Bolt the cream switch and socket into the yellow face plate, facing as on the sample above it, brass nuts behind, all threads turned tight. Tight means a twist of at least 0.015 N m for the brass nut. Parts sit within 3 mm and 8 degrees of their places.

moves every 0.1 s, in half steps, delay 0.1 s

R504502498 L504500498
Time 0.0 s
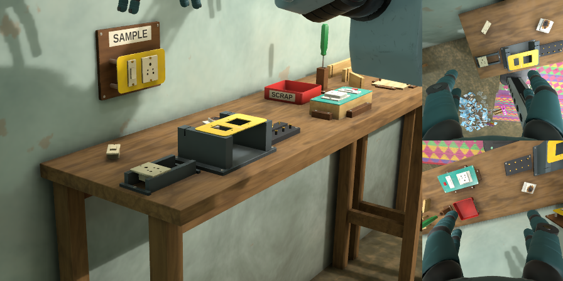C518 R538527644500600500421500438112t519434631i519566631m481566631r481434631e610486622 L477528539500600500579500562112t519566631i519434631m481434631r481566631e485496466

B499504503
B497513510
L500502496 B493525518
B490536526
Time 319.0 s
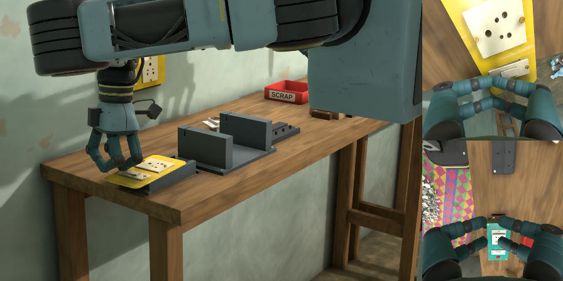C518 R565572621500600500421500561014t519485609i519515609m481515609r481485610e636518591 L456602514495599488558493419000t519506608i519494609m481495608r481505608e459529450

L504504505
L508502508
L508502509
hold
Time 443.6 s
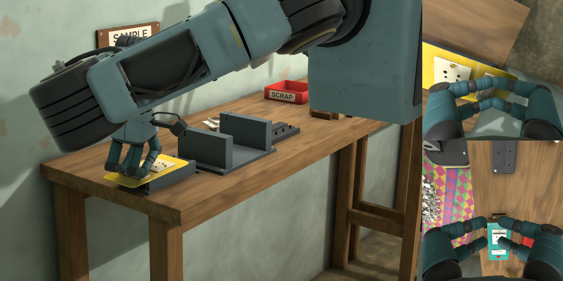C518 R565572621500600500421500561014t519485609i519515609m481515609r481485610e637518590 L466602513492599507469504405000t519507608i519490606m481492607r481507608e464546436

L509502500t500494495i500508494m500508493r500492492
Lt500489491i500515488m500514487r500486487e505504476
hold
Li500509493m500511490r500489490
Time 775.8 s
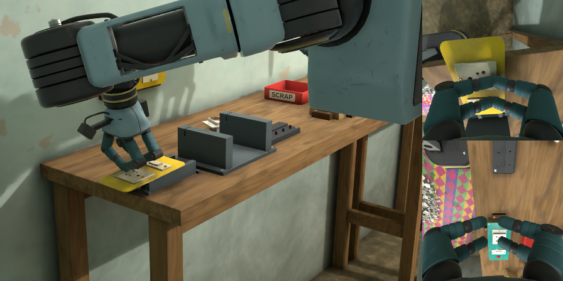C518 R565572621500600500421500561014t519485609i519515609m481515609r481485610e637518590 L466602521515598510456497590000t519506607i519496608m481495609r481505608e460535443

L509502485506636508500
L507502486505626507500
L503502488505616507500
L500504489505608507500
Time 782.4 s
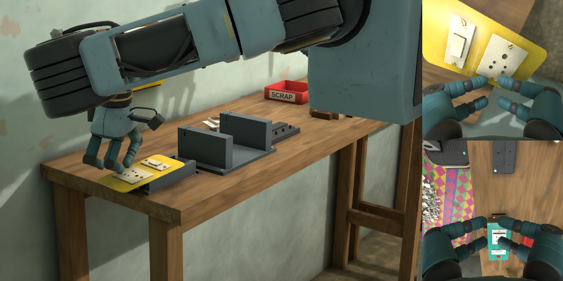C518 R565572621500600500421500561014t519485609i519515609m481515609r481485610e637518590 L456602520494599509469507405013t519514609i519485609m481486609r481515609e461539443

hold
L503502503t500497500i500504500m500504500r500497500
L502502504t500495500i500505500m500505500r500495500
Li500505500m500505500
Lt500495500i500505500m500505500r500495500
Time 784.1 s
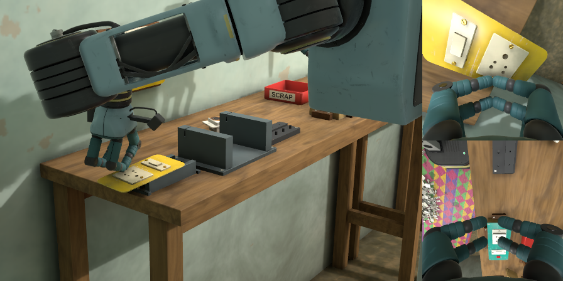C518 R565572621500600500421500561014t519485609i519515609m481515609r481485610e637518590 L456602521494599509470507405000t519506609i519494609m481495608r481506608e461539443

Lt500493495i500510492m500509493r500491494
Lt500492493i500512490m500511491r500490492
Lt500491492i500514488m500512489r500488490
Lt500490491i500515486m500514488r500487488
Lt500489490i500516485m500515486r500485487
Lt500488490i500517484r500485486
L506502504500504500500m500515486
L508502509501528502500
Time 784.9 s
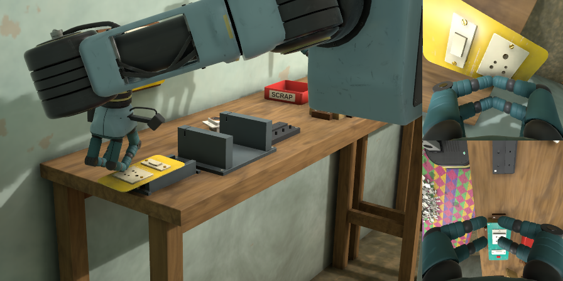C518 R565572621500600500421500561014t519485609i519515609m481515609r481485610e637518590 L456602521494599509469507405000t519506609i519494609m481496608r481505608e461539443

L511502515502554504500
L514502518502574505500
L514502518504582505500
L516502517504586505500
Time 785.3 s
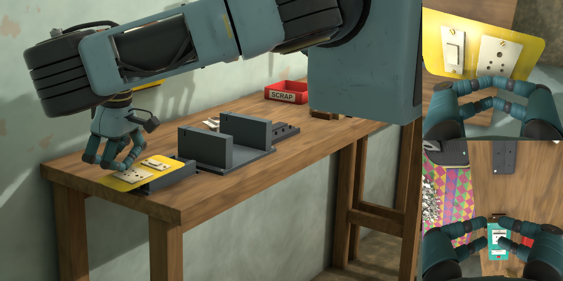C518 R565572621500600500421500561014t519485609i519515609m481515609r481485610e637518590 L457602522496599513435507425000t519506609i519494609m481496608r481505608e461538443

L517502514504582505500
L514502511504560505500
L511502510503536503500
hold
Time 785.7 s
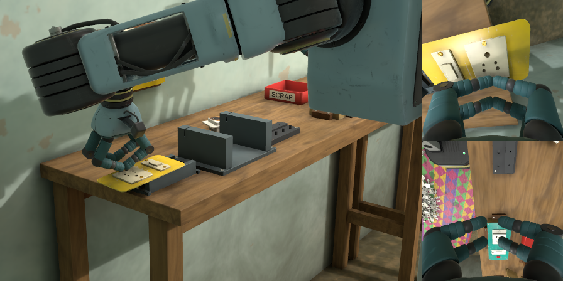C518 R565572621500600500421500561014t519485609i519515609m481515609r481485610e637518590 L458602523498599515415506448000t519506609i519494609m481496608r481505608e461538443

L508504508500506500500
hold
hold
L514504507502544504500e497490479
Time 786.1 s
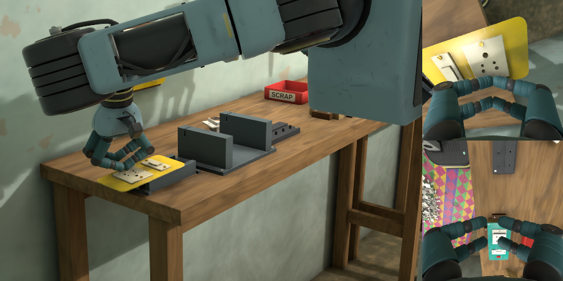C518 R565572621500600500421500561014t519485609i519515609m481515609r481485610e637518590 L458602523499599515413506450000t519506609i519494609m481496608r481505608e461538443

L521502508504590505500
L527502506505626507500
L531502502508644508500
L533502496508652508500
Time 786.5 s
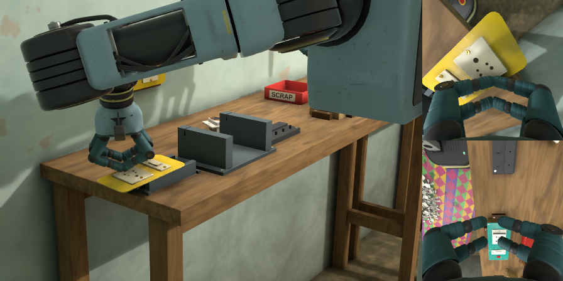C518 R565572621500600500421500561014t519485609i519515609m481515609r481485610e637518590 L461602524506599516401503516000t519506609i519496608m481496608r481505608e460536443

L534502492508656508500i500515485
L531502486508658508500
L526502484508658508500
L521502484508652508500
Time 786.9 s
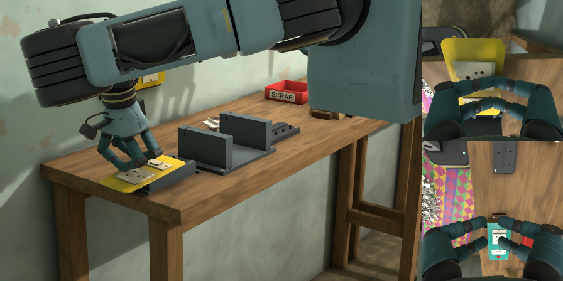C518 R565572621500600500421500561014t519485609i519515609m481515609r481485610e637518590 L465602522513598512439498579000t519506609i519496608m481496608r481505608e460535443

L514502483506646508500
L510504483505634507500
L506504484505624507500e496488491
L503504488504614505500
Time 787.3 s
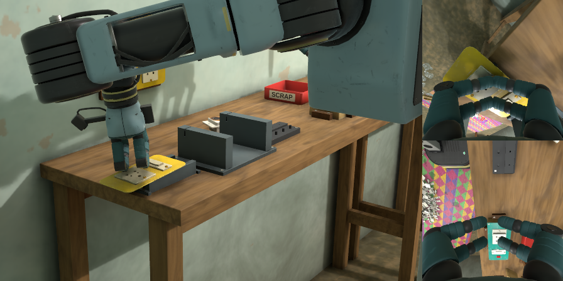C518 R565572621500600500421500561014t519485609i519515609m481515609r481485610e637518590 L466602518515599503519494598000t519506609i519495608m481496608r481505608e460534444

L501504488504608505500
L500504489504604505500
L498504490504600505500
L497504493502594505500
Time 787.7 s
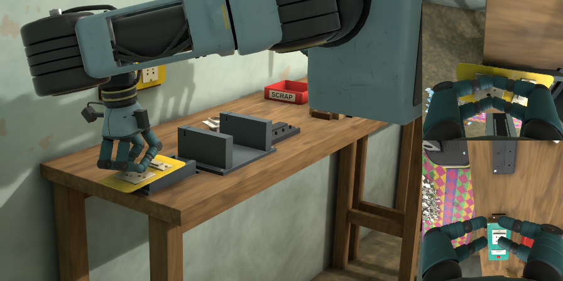C518 R565572621500600500421500561014t519485609i519515609m481515609r481485610e637518590 L465602515512599498568493573000t519505608i519495608m481496608r481505608e459533445

L495504493502584504500
L497504497502560504500
hold
hold
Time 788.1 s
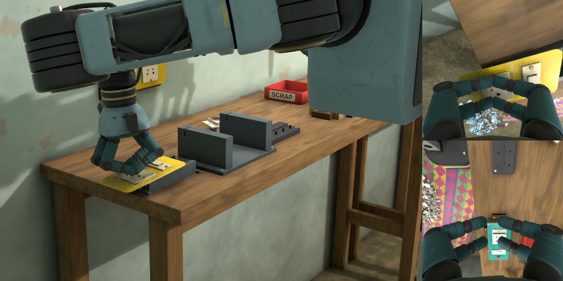C518 R565572621500600500421500561014t519485609i519515609m481515609r481485610e637518590 L464602514509599496587494548000t519505608i519495608m481496608r481505608e459532445

hold
hold
hold
L504502500
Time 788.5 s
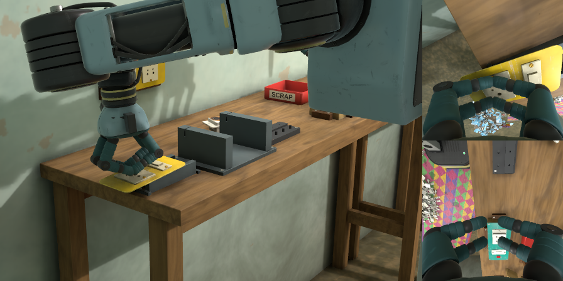C518 R565572621500600500421500561014t519485609i519515609m481515609r481485610e637518590 L464602514509599496588494547000t519505608i519495608m481496608r481505608e459532445

L502502499
hold
hold
hold
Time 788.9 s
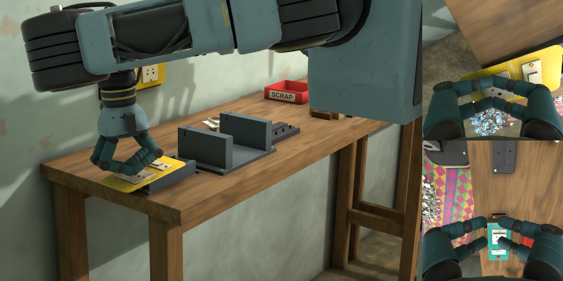C518 R565572621500600500421500561014t519485609i519515609m481515609r481485610e637518590 L464602514509599496588494547000t519505609i519495608m481496608r481505608e459532445

Lt500492493i500512490m500512490r500488490
L504500500t500497498i500504498m500504498r500496498
L504496500499486498500t500506500i500493501m500493501r500507501
L505490502499472498500t500509501i500491501m500491501r500509501
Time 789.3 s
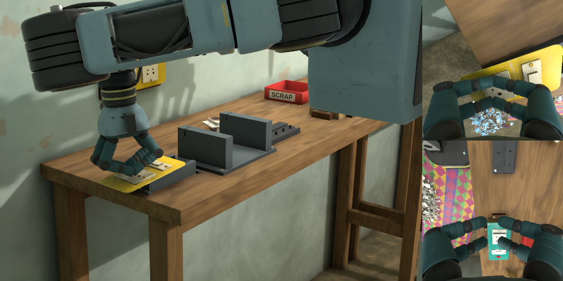C518 R565572621500600500421500561014t519485609i519515609m481515609r481485610e637518590 L464602514510599496587494548000t519506609i519494608m481494609r481507609e459532445

L505492502499474498500
L505494502
hold
hold
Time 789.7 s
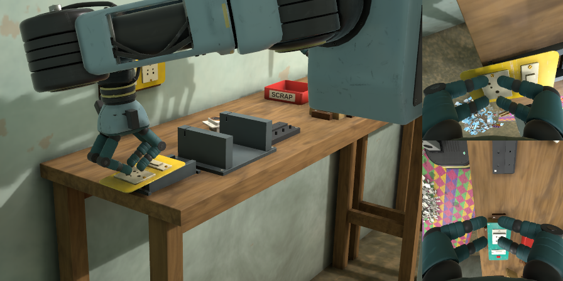C518 R565572621500600500421500561014t519485609i519515609m481515609r481485610e637518590 L464600514511599497581493558012t519514610i519486609m481486609r481514609e459532444

hold
L508500508497454497500
L512500512496408495500
L512500519495374493500
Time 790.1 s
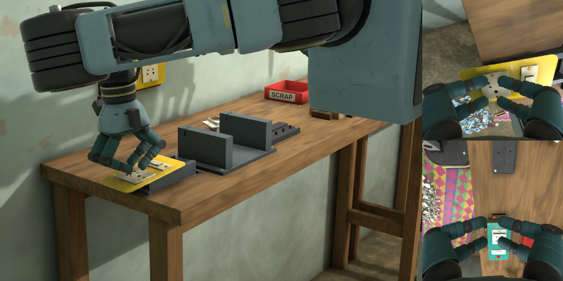C518 R565572621500600500421500561014t519485609i519515609m481515609r481485610e637518590 L465600515513599499561493579012t519514610i519486609m481486609r481514609e459532444

L511500521494362492500e500504474
L508500523494356492500
L504500524494354492500
L500500524494354492500
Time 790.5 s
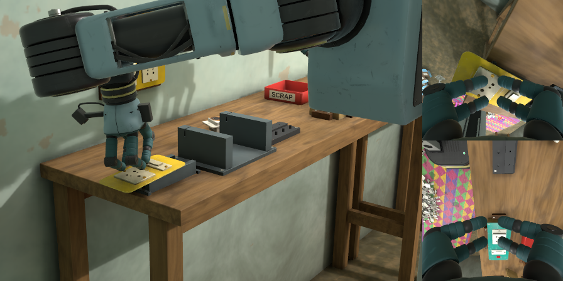C518 R565572621500600500421500561014t519485609i519515609m481515609r481485610e637519590 L466600519515599507486495599012t519514610i519486609m481486609r481514609e459533443

L496500521494354492500
L491500519494354492500
L486502519494354492500
L484502514494354492500
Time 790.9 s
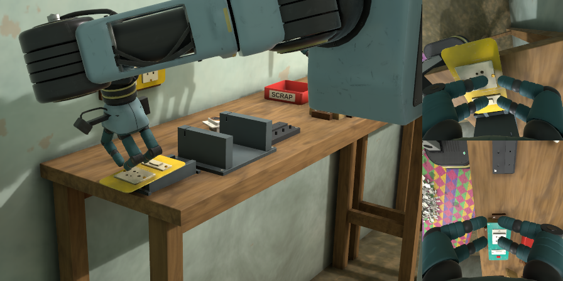C518 R565572621500600500421500561014t519485609i519515609m481515609r481485610e637519590 L464600522511598514425499566012t519514610i519486609m481486609r481514609e460534442

L482502510494354492500e500500476
L481502506494354492500
L479502503494354492500
L481502497494354492500
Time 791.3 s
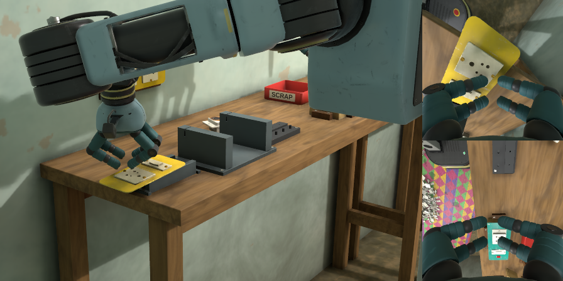C518 R565572621500600500421500561014t519485609i519515609m481515609r481485610e637518590 L461600523503599516401505491012t519514610i519486609m481486609r481514609e460535441

L482502493494354492500
L484502489494352492500
L487504486494358492500
L493508488495386493500
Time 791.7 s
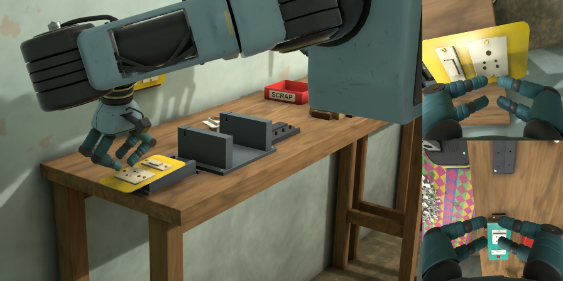C518 R565572621500600500421500561014t519485609i519515609m481515609r481485610e637518590 L457600521496599512438507422012t519514610i519486609m481486609r481514609e460537442

L496512491497422497500
L500512496497456499500
hold
hold
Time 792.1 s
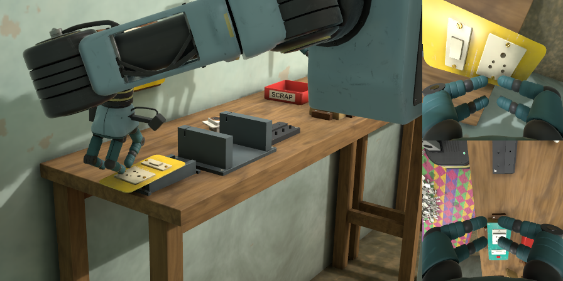C518 R565572621500600500421500561014t519485609i519515609m481515609r481485610e637518590 L457602520494599509469506405012t519514609i519486609m481486609r481514609e461538442

hold
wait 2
Lt500495500i500505500m500505500r500495500
hold
Lt500495500m500505500r500495500
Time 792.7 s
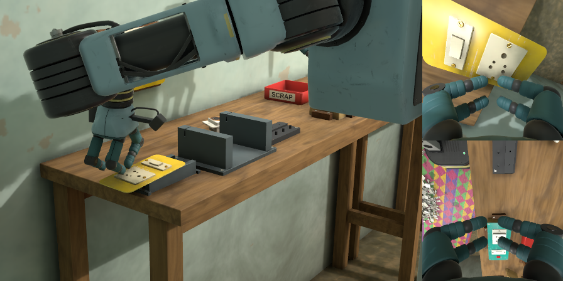C518 R565572621500600500421500561014t519485609i519515609m481515609r481485610e637518590 L457602520494599509470506405006t519511609i519489609m481489609r481512609e461538442

Lt500495500i500505500m500505500r500495500
Lt500495500i500505500m500505500r500495500
Li500505500r500495500
Lt500498498i500504497m500504497r500496497
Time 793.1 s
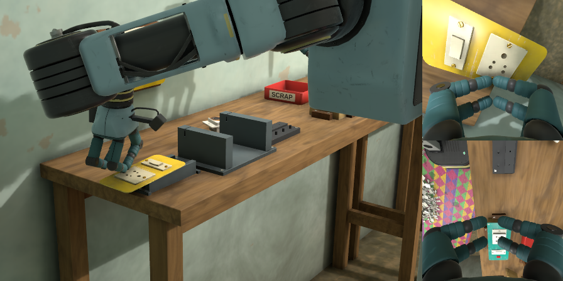C518 R565572621500600500421500561014t519485609i519515609m481515609r481485610e637518590 L457602520494599509469506405000t519506610i519493610m481494610r481507610e461538442

Lt500493494i500510492m500511491r500490491
Lt500489490i500516485m500517484r500484485
Lt500488490i500517484m500517484r500483485
Lr500484486
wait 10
L503500503e496490482
hold
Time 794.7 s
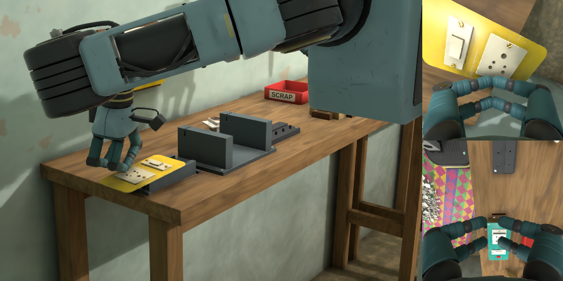C518 R565572621500600500421500561014t519485609i519515609m481515609r481485610e637518590 L457602520494599509469506405000t519506609i519494609m481496608r481505608e461538442

L504502505
hold
hold
L508502509501526502500
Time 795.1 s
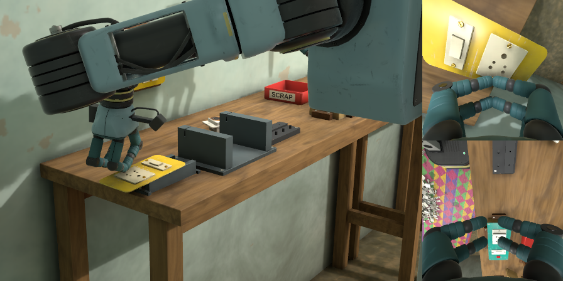C518 R565572621500600500421500561014t519485609i519515609m481515609r481485610e637518590 L457602520494599509469506405000t519506609i519494609m481496608r481505608e461537443

L511502515503554503500
L514502518503574503500
L517502519504584505500
L517502519504586505500
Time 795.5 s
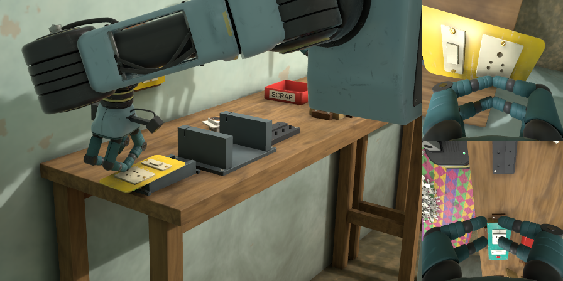C518 R565572621500600500421500561014t519485609i519515609m481515609r481485610e637518590 L457602521495599512444507417000t519506609i519494609m481496608r481505608e460537443

L515502515504584505500
L513502510504562505500i500515486
hold
L507502506501514502500t500490492i500514487m500515486r500485487
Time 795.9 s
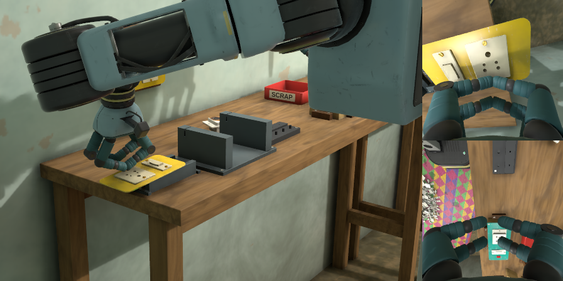C518 R565572621500600500421500561014t519485609i519515609m481515609r481485610e637518590 L459602523499599515416507447000t519505608i519495608m481496608r481505608e460537443

Lt500490492i500515486m500516485
Lr500485486
hold
hold
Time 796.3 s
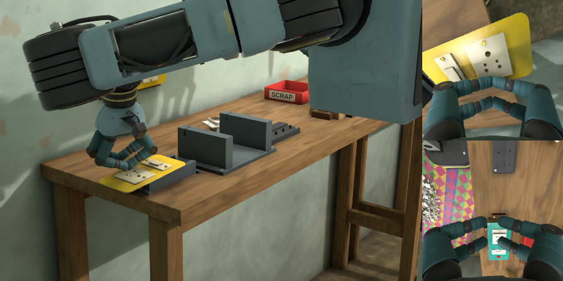C518 R565572621500600500421500561014t519485609i519515609m481515609r481485610e637518590 L459602524499599515414507450000t519505608i519495608m481496608r481505608e460537443

hold
Li500514486m500515485
L502502499t500493494i500510490m500511489r500489490
L498502496t500497497i500505494m500506494r500494494
L498500496t500500499i500501498m500501497r500499498
L498500496t500502501i500498500m500499500r500502500
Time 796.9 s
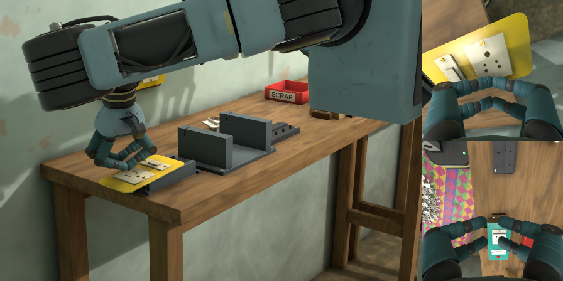C518 R565572621500600500421500561014t519485609i519515609m481515609r481485610e637518590 L459602523499599515414507450000t519505607i519494608m481495608r481506608e460537442

Lt500502500m500499499
hold
Lt500501500m500500499
Lt500498498i500503497m500503497r500497497
Lt500494495i500509492m500510492r500491492
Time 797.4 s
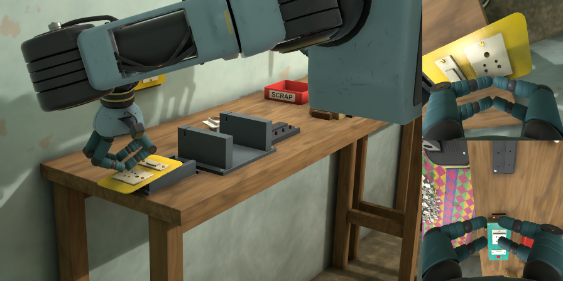C518 R565572621500600500421500561014t519485609i519515609m481515609r481485610e637518590 L459602523499599515414507450000t519506606i519494606m481495606r481506606e460536442

Lt500495496i500508493m500508493r500492493
Lt500502499i500500498m500500498r500500498
Lt500510502i500491502m500490502r500509502
Lt500512503i500488503m500487503r500512503
Lt500509503
Lt500504502i500494502m500494502r500506502
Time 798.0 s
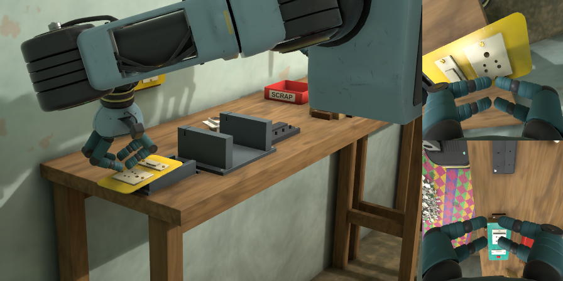C518 R565572621500600500421500561014t519485609i519515609m481515609r481485610e637518590 L459602523499599515414507450012t519515608i519487608m481487608r481514608e460536442

L503498501500492500500t500500501i500499501m500498501r500501501
L500492500497478499500t500499500m500501500
L497490499497472499500t500498500
Li500501500r500499500
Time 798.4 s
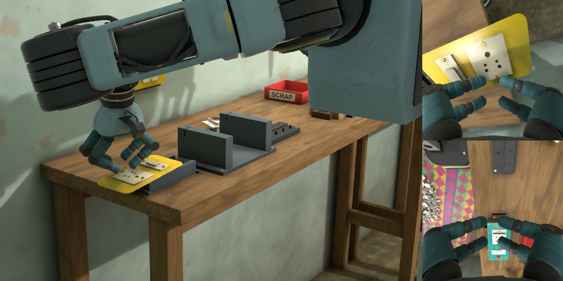C518 R565572621500600500421500561014t519485609i519515609m481515609r481485610e637518590 L458601523498599515417507444016t519516609i519484609m481483609r481517609e460536442

Lm500501500r500499500
L503500501500496500500i500501500m500501500r500499500
Lm500501500r500499500
Lm500501500r500499500
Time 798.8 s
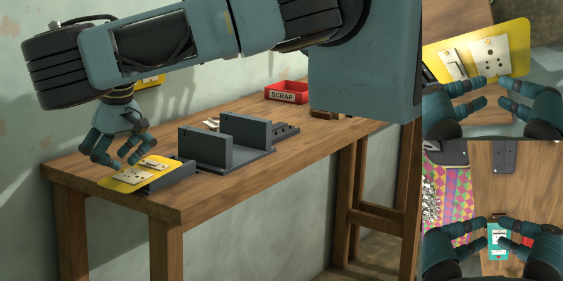C518 R565572621500600500421500561014t519485609i519515609m481515609r481485610e637518590 L458600523497599514421507439014t519515609i519485609m481485609r481515609e460536442

Lt500499500i500501500m500501500r500499500
L501502497499486498500r500499500
L495504493498460496500
L492504491498434496500
L493502490496420495500e499498478
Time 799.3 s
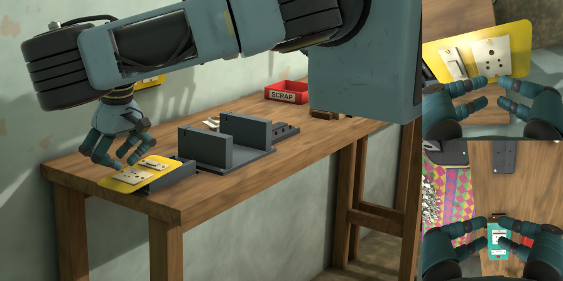C518 R565572621500600500421500561014t519485609i519515609m481515609r481485610e637518590 L457600522496599513433507426012t519514609i519486609m481485609r481514609e460537442

L496504491497424497500
L497510493497436497500
L500512496497456499500
L501510497499476498500
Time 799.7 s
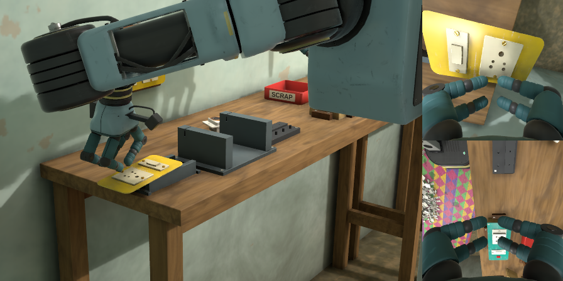C518 R565572621500600500421500561014t519485609i519515609m481515609r481485610e637518590 L456601520494599510463507407012t519514609i519486609m481485609r481514609e460537442

hold
hold
hold
hold
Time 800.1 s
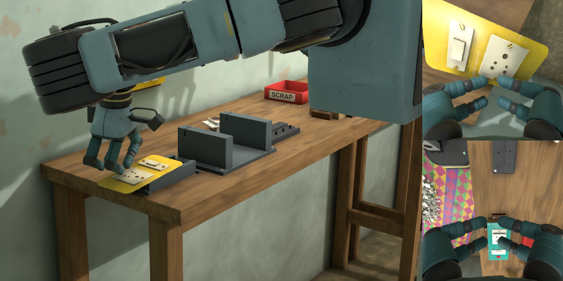C518 R565572621500600500421500561014t519485609i519515609m481515609r481485610e637518590 L456602520494599509469507405012t519514609i519486609m481485609r481514609e460537442

L503498501
L503494501
L502494499
L498498496
L498504496
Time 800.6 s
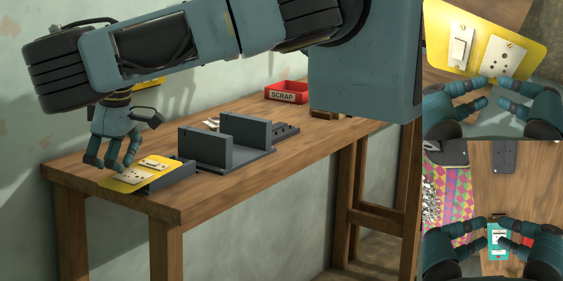C518 R565572621500600500421500561014t519485609i519515609m481515609r481485610e637518590 L456601519494599509469507405012t519514609i519486609m481485609r481514609e460537442

L501508497
L503508501
hold
hold
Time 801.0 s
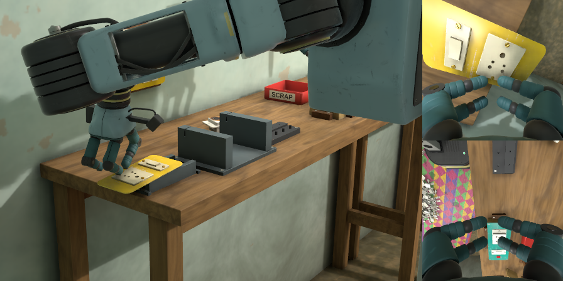C518 R565572621500600500421500561014t519485609i519515609m481515609r481485610e637518590 L456602519494599509469507405012t519514609i519486609m481485609r481514609e460537441

hold
Lt500495500i500505500m500505500r500495500
hold
L503502501t500495500r500495500
Lt500495500i500505500m500505500r500495500
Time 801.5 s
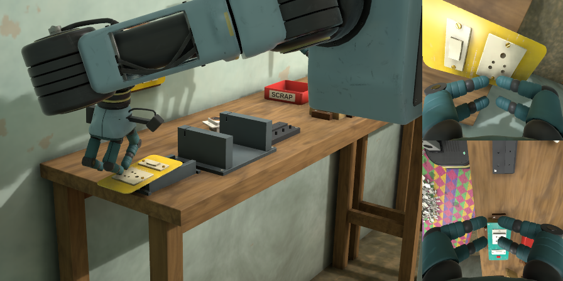C518 R565572621500600500421500561014t519485609i519515609m481515609r481485610e637518590 L456602519494599509469507405005t519510609i519489609m481489609r481511609e460537441

Lt500495500i500505500m500505500r500495500
Lm500505500r500495500
Lt500498498i500503498m500503498r500497498
Lt500494495i500510493m500509493r500491493
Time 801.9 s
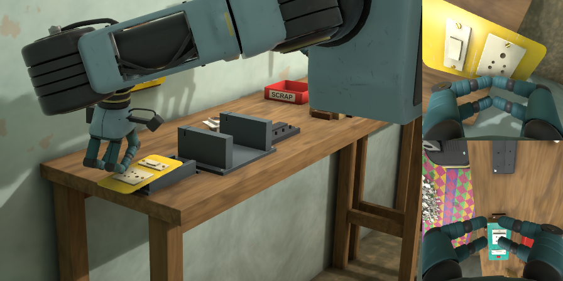C518 R565572621500600500421500561014t519485609i519515609m481515609r481485610e637518590 L456602519494599509469507405000t519506609i519493609m481493609r481506609e460537441

Lt500489491i500516486m500515486r500485486
L503502501t500488490i500517485m500516485r500484485
hold
Lt500491493i500514489m500512491r500488490
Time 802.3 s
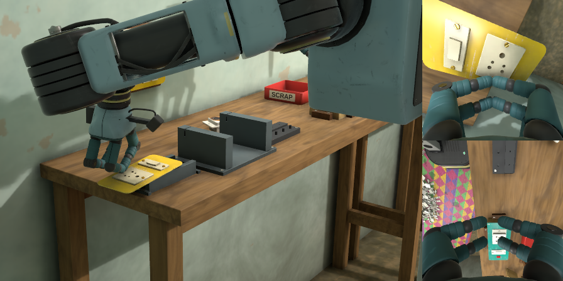C518 R565572621500600500421500561014t519485609i519515609m481515609r481485610e637518590 L456602519494599509469507405000t519505609i519493609m481495607r481505608e460537441

Lt500494495i500510492m500508494r500492494
Lt500494496i500509494m500506496r500493495
Lm500507495
hold
hold
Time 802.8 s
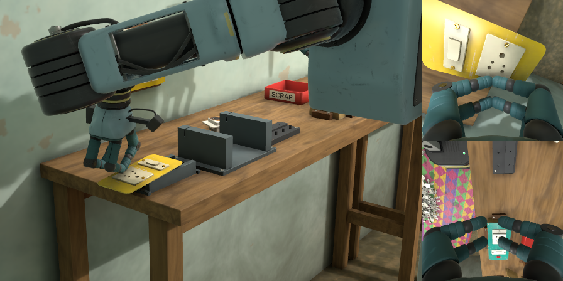C518 R565572621500600500421500561014t519485609i519515609m481515609r481485610e637518590 L456602519494599509469507405000t519505609i519493609m481494608r481505608e460537441

L506502504
L508502508
L508502509
L508502509i500509493m500508494r500492494
L508504508t500493494i500511491m500510492r500490492
